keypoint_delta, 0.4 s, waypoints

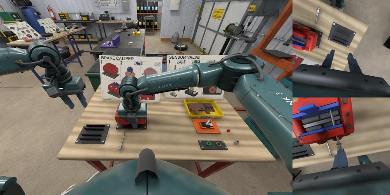R -52 405 256, 1 100 -2, 100 -1 -1, 0. L -291 315 298, 0 100 0, -99 0 -16, 42. Base. Camera 1412, 0 68 74, 100 0 0

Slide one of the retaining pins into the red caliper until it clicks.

R503501531493500502502500501 L500501502500500500500500500 B501500500
